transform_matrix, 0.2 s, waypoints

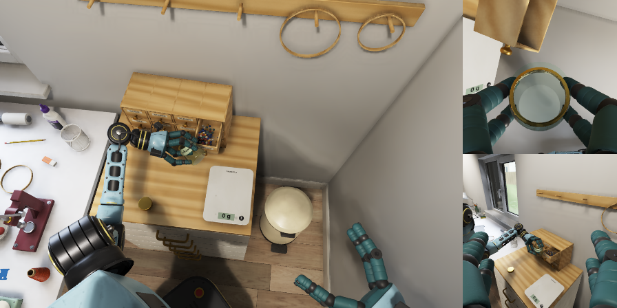R 411 -66 575, -1 100 -7, 100 1 4, 112, tips 19 -66 131, 19 66 131, -19 66 131, -19 -66 131. L 406 410 240, 69 -63 -35, 45 0 89, 43, tips 19 29 130, 19 -30 131, -19 -34 131, -19 33 131. Camera 233 -17 1136, 27 34 -90, 78 -62 0
right matrix: -0.038 0.999 -0.009 0.411 0.070 0.011 0.997 -0.066 0.997 0.038 -0.070 0.575; gripper: 0.112; thumb: 0.019 -0.066 0.131; index: 0.019 0.066 0.131; middle: -0.019 0.066 0.131; ring: -0.019 -0.066 0.131
left matrix: 0.561 0.452 0.693 0.406 0.776 0.003 -0.631 0.410 -0.287 0.892 -0.349 0.240; gripper: 0.043; thumb: 0.019 0.029 0.130; index: 0.019 -0.030 0.131; middle: -0.019 -0.034 0.131; ring: -0.019 0.033 0.131

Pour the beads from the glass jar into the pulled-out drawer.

right matrix: -0.040 0.999 -0.008 0.410 0.070 0.011 0.998 -0.067 0.997 0.039 -0.070 0.575
left matrix: 0.605 0.420 0.676 0.391 0.789 -0.204 -0.580 0.414 -0.106 0.884 -0.455 0.222; gripper: 0.029; thumb: 0.019 0.013 0.126; index: 0.019 -0.004 0.123; middle: -0.019 -0.007 0.124; ring: -0.019 0.006 0.124
